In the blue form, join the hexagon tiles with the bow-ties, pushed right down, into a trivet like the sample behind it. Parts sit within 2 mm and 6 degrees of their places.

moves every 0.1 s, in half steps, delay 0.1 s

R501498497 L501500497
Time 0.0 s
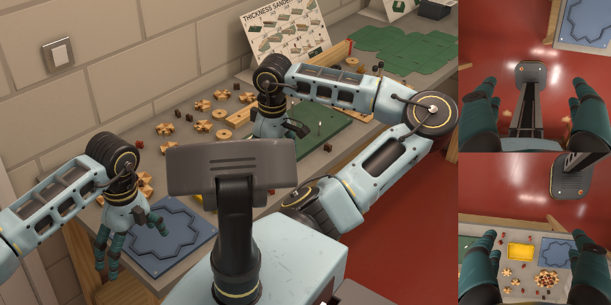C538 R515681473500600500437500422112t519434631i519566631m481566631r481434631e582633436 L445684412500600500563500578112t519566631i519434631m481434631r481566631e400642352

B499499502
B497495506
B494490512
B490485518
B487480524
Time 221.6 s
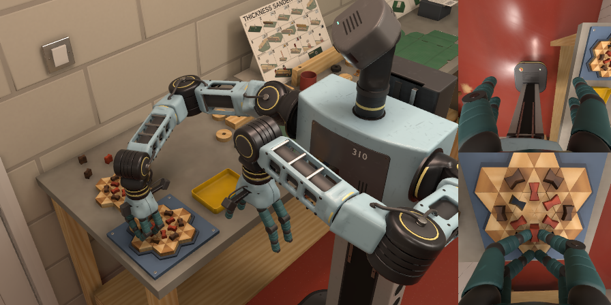C538 R436741476502600498570497429006t519489630i519511630m481507629r481493629e464683548 L506692433501600500430500572112t519566631i519434631m481434631r481566631e560651381

hold
hold
hold
Rm500499500
Rt500501500i500499500r500501500
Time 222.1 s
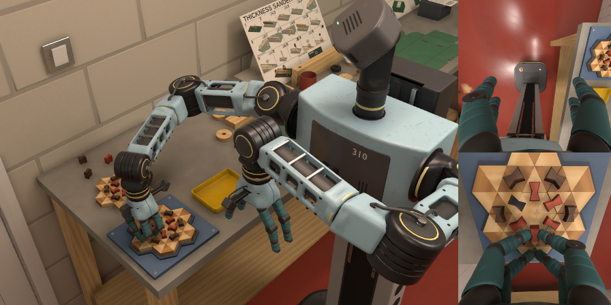C538 R436742476502600498570497429006t519489630i519511630m481507629r481493629e464683548 L506692433501600500430500572112t519566631i519434631m481434631r481566631e560651381

Rt500499500i500501500m500501500r500499500
Rt500497500i500503500m500503500r500497500
Rt500496500i500503500m500504500r500496500
Rm500504500r500496500
Rm500505501r500495501
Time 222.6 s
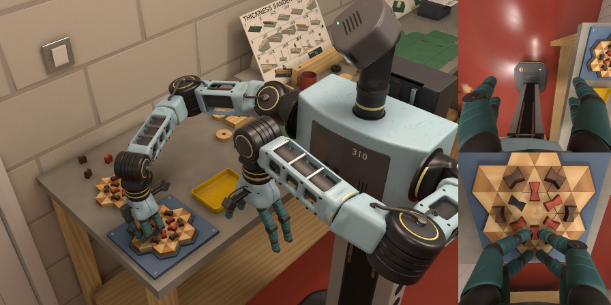C538 R436742476502600498570497429012t519485631i519514631m481511630r481489630e464683548 L506692433501600500430500572112t519566631i519434631m481434631r481566631e560651381

Ri500501500m500504501r500496501
Rt500499500i500501500m500504501r500496501
hold
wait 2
R503482501
R499464507498500501500
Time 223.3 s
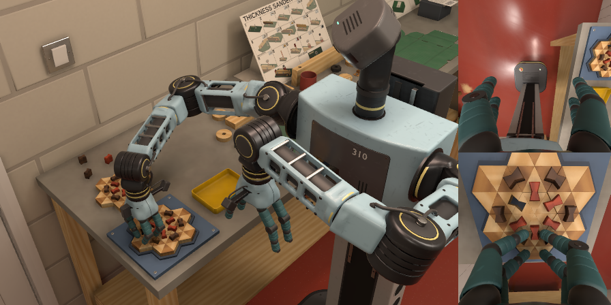C538 R436742476502600498570497429015t519484631i519515631m481515631r481485631e464683548 L506692433501600500430500572112t519566631i519434631m481434631r481566631e560651381

R487452532497498504500
R471456560495494507500
R457466590493490508500
R447476611491488509500
R441484621489488510500e555412562
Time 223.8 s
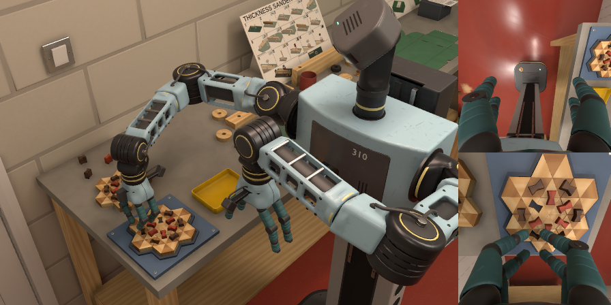C538 R430734487498600494573498432015t519484631i519515631m481515631r481484631e470670558 L506692433501600500430500572112t519566631i519434631m481434631r481566631e560651381

R439490624490488512500e552424547
R439494624490488512500e549440538
R439496624490488512500e543454530
R439496624490488512500
R439496626488488511500
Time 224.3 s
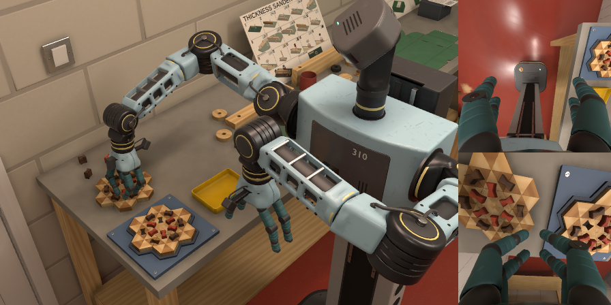C538 R416733513492599486579498439015t519484631i519515631m481515631r481484631e480657567 L506692433501600500430500572112t519566631i519434631m481434631r481566631e560651381

R439496626489488510500
R439496624489488510500
R440496624490488512500
R440498624489488513500
R444504617489488510500
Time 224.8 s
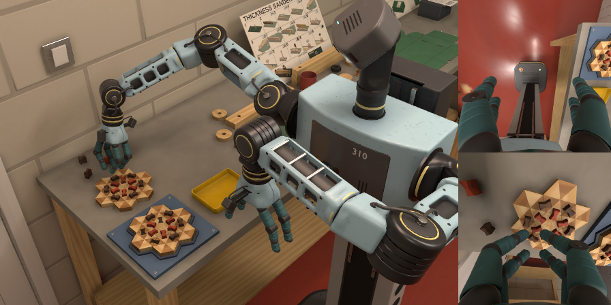C538 R404732538487596477584498446015t519484631i519515631m481515631r481484631e482657568 L506692433500600500430500572112t519566631i519434631m481434631r481566631e560651381

R449512606491490509500
R460522584493492508500
R471528560497494506500
R484528535
R494524514
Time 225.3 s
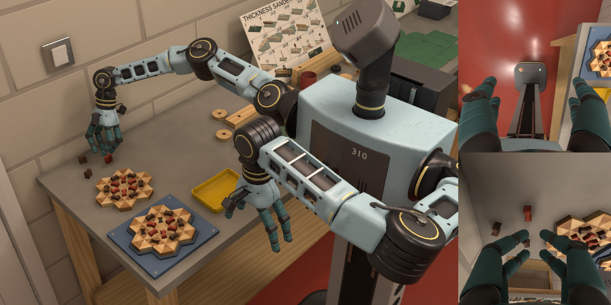C538 R393735559483593468588500452015t519484631i519515631m481515631r481484631e476665564 L505692433500600500430500572112t519566631i519434631m481434631r481566631e560651380

hold
R504506498
R504500498500500500500
hold
hold
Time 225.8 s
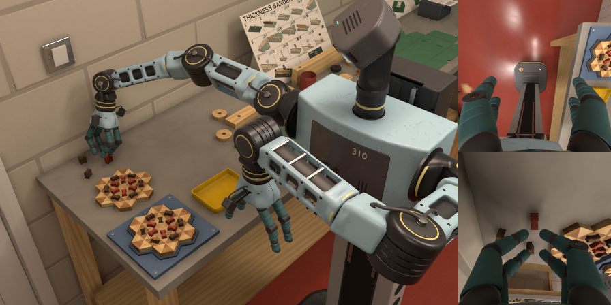C538 R392738561483593469588500453015t519484631i519515631m481515631r481484631e474668563 L506692433501600500430500572112t519566631i519434631m481434631r481566631e560651381

hold
hold
R504498500
R504506500
R506522499
R506530499
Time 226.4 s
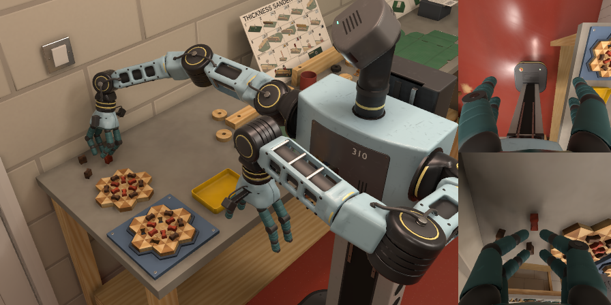C538 R392739561483593469588500453015t519484631i519515631m481515631r481484631e474668563 L506692433501600500430500572112t519566631i519434631m481434631r481566631e560651381

R504530500
R504522500
hold
hold
hold
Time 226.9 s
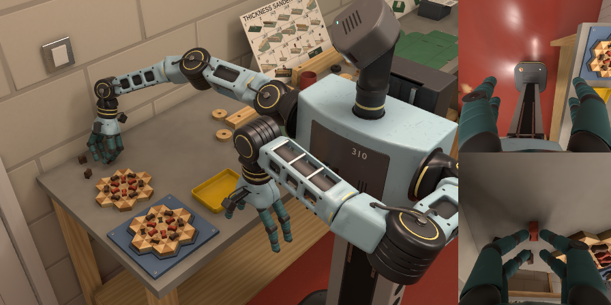C538 R392745561483593468588500453015t519484631i519515631m481515631r481484631e473670562 L506692433501600500430500572112t519566631i519434631m481434631r481566631e560651381

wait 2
Rt500504500i500496500m500496500r500504500
hold
Rt500504500m500496500
Rt500501500i500499500m500499500r500501500
Rt500503499i500496499m500496499r500504499
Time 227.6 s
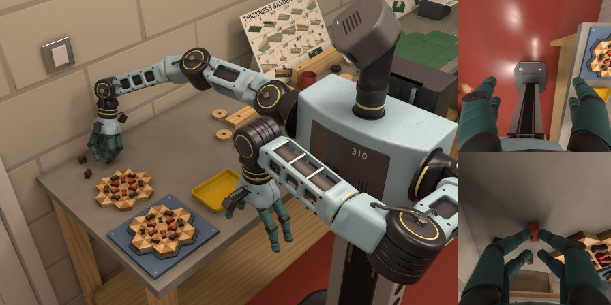C538 R392745561483593469588500453008t519488631i519512631m481512631r481488631e473670562 L506692433501600500430500572112t519566631i519434631m481434631r481566631e560651381

hold
R502494499m500496499r500504499
R502478499i500496499
R505458497
R512434489500498500500
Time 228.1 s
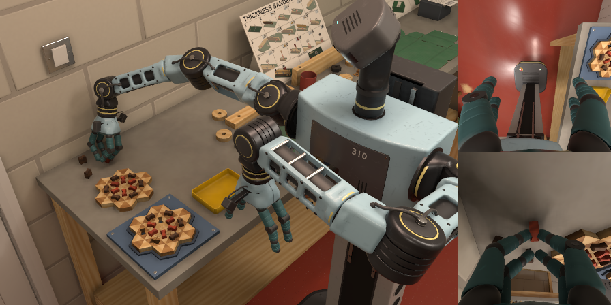C538 R392743561483593468588500453006t519489630i519511631m481508630r481492630e473670562 L505692433501600500430500572112t519566631i519434631m481434631r481566631e560651381

R523422475498494501500
R541428445498484501500e542458532
R560448417500476500500e549458533
R576470395500470500500
R583486387499466498500
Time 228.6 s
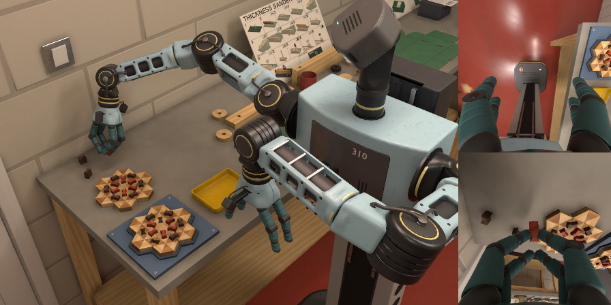C538 R399730551485593468592501461006t519489630i519511631m481508630r481492630e481661568 L506692433501600500430500572112t519566631i519434631m481434631r481566631e560651381

R585494386497464499500
R585498386497464499500
R585498386497466499500
R584498384499466498500
R584500384499466498500e500500500
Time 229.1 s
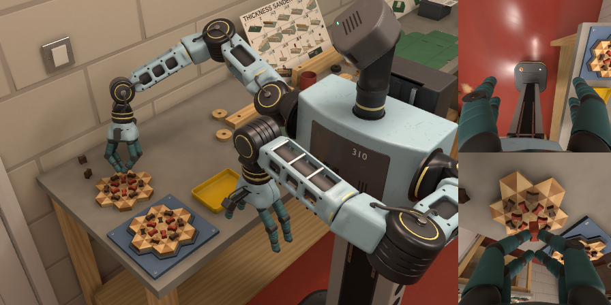C538 R416729527493593465599501485006t519489630i519511631m481508630r481492630e488654571 L506692433501600500430500572112t519566631i519434631m481434631r481566631e560651381

R584500384498464496500
R584500384496466497500
R583502387497466499500
R580508393499468498500
R573514401499470498500
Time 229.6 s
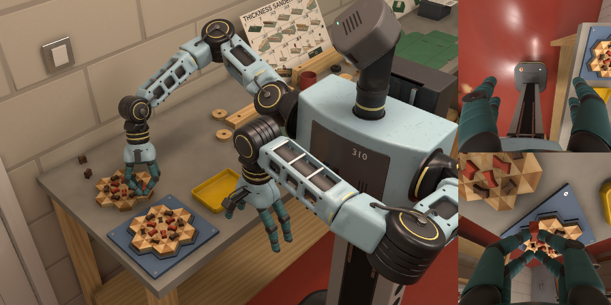C538 R434729502503594465600501510006t519489630i519511631m481508630r481492630e487654571 L506692433501600500430500572112t519566631i519434631m481434631r481566631e560651381

R559522419499476498500
R544530441497482499500
R527530466
R515524485
R507514496
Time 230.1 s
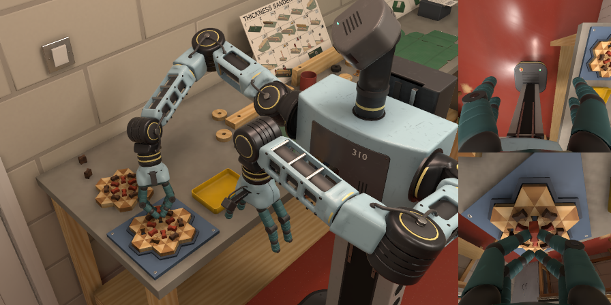C538 R444735488509593465597500524006t519489630i519511631m481508630r481492630e480659567 L505692433501600500430500572112t519566631i519434631m481434631r481566631e560651381

hold
hold
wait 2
R500500500503500496500
R498502501504498491500
R498506501
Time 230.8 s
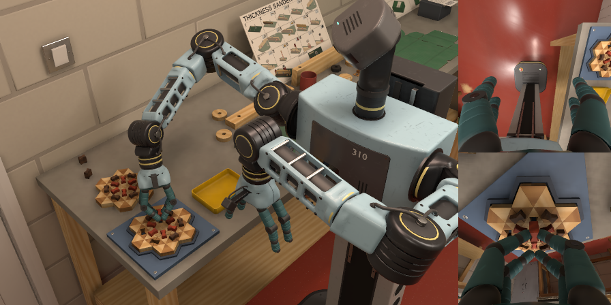C538 R444736488509593465597499525006t519489630i519511631m481508630r481492630e480659567 L506692433501600500430500572112t519566631i519434631m481434631r481566631e560651381

R500506500502500495500
R503506501
R504506500
R504508500
R503508501
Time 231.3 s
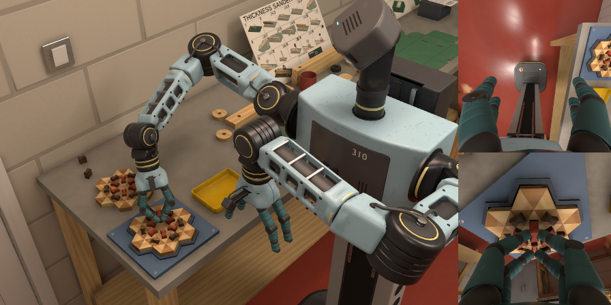C538 R444738488513593467597495525006t519489630i519511631m481508630r481492630e478661565 L506692433501600500430500572112t519566631i519434631m481434631r481566631e560651381

R503508501
R503508501
R503506501
R502506499
hold
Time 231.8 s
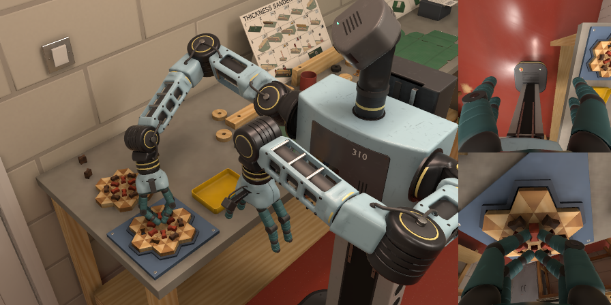C538 R444740488513593467597495525006t519489630i519511631m481508630r481492630e478661565 L506692433501600500430500572112t519566631i519434631m481434631r481566631e560651381

hold
hold
R503498501i500497499
Rt500501500i500499500
Rt500499500i500501500m500501500r500499500
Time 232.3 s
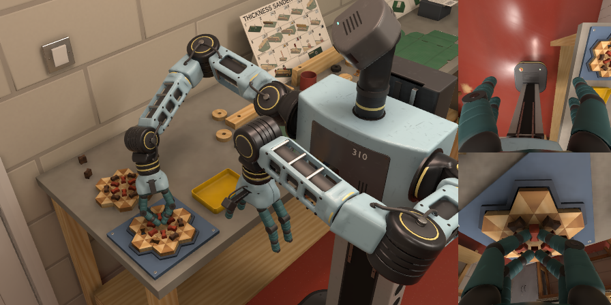C538 R443740488513593467597495525006t519489630i519511631m481508630r481492630e477662565 L506692433501600500430500572112t519566631i519434631m481434631r481566631e560651381

Rt500497500i500503500m500504500r500496500
Rt500496500i500503500
hold
hold
hold
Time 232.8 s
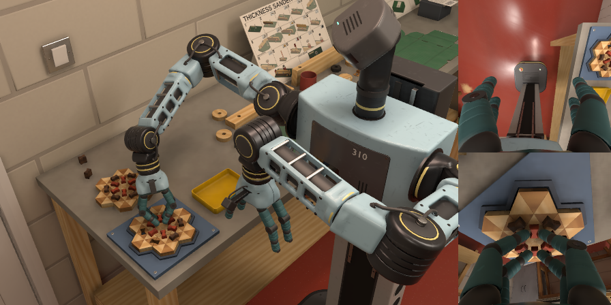C538 R444740488513593467597495525013t519485631i519514631m481512630r481488630e477662565 L506692433501600500430500572112t519566631i519434631m481434631r481566631e560651381

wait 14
R503482501
R498466505
R483454524503504501500i500501500m500502501r500498501
R466456547506510503500m500503501r500497501
R445464572511516503500i500501500m500504501r500497501e517488511
R433474587513520504500i500501500
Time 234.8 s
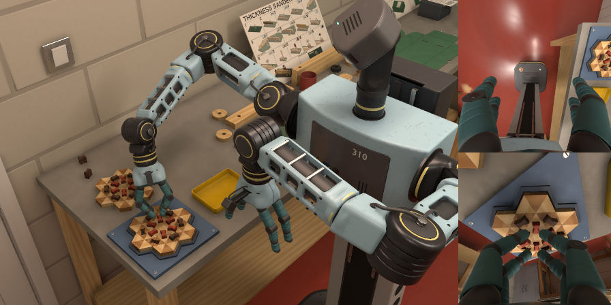C538 R441734491512594468597495522014t519485631i519515631m481513630r481487630e480659567 L506692433501600500430500572112t519566631i519434631m481434631r481566631e560651381

R426486595515520503500
R423492599516522505500r500499500
R421496600518522504500
R422496601518522504500
R421496600518522504500
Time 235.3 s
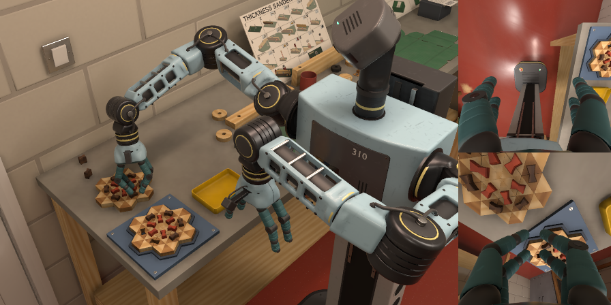C538 R423731514505597477600496505015t519485631i519516631m481516631r481485631e481657568 L506692433500600500430500572112t519566631i519434631m481434631r481566631e560651381

R421496600518522504500
R421498600518522504500
R422498601517522502500
R423500599517522502500
R426502595519522501500
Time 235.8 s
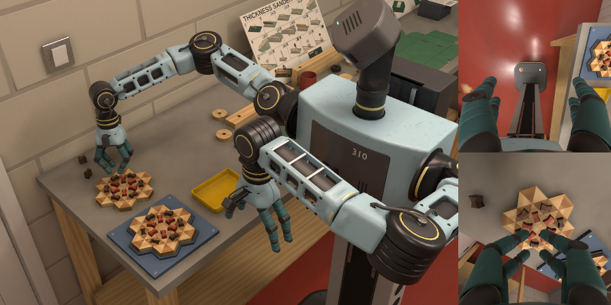C538 R407730533501599487600498491015t519485631i519516631m481516631r481485631e478660565 L506692433500600500430500572112t519566631i519434631m481434631r481566631e560651381

R433508584517520502500
R445514572514516502500
R459514555512512501500
R473512539509510500500
R486508521507506501500
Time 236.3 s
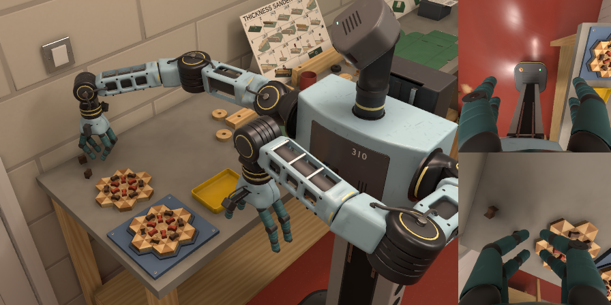C538 R393732551500600497597499477015t519485631i519516631m481516631r481485631e469671557 L505692433500600500430500572112t519566631i519434631m481434631r481566631e560651381

R496504509
hold
R503498501
hold
hold
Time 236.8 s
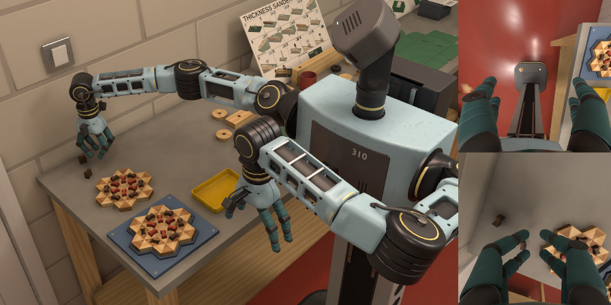C538 R390733554500600500597500475015t519485631i519516631m481516631r481485631e467674555 L506692433501600500430500572112t519566631i519434631m481434631r481566631e560651381

B501500500
B508500500
B521500501
B532500501
B536500501
B532500501
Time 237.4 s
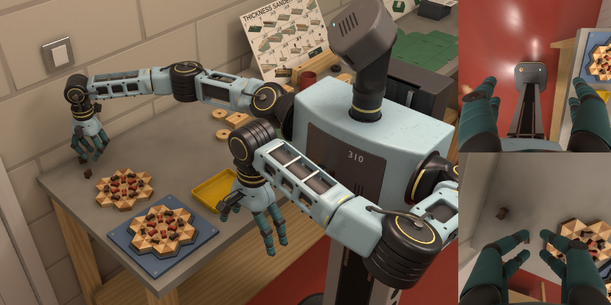C538 R384733548500600500597500475015t519485631i519516631m481516631r481485631e459674546 L499691427500600500430500572112t519566631i519434631m481434631r481566631e552651373

B520500501
hold
hold
hold
hold
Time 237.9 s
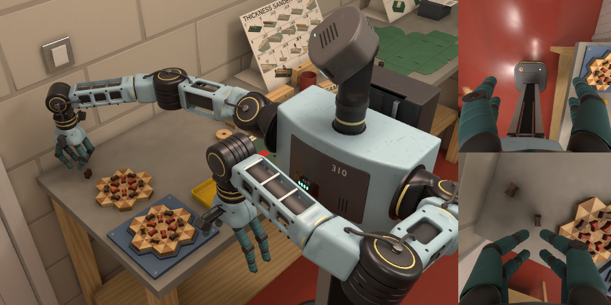C538 R378733542500600500597500475015t519485631i519516631m481516631r481485631e456673543 L494691421500600500430500572112t519566631i519434631m481434631r481566631e549651369

hold
hold
hold
hold
hold
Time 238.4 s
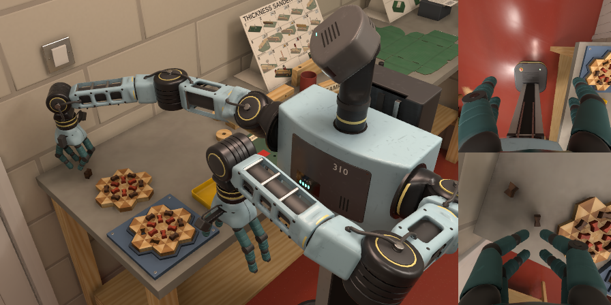C538 R378733542500600500597500475015t519485631i519516631m481516631r481485631e455674543 L494692421501600500430500572112t519566631i519434631m481434631r481566631e549651369

hold
hold
hold
R512514501
R517530502
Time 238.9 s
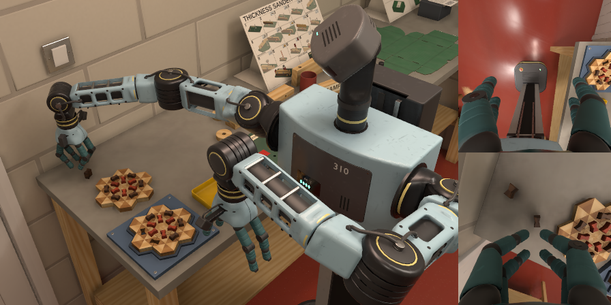C538 R378733542500600500597500475015t519485631i519516631m481516631r481485631e455674543 L494692421501600500430500572112t519566631i519434631m481434631r481566631e549651369

R515534503
R510528502
hold
hold
hold
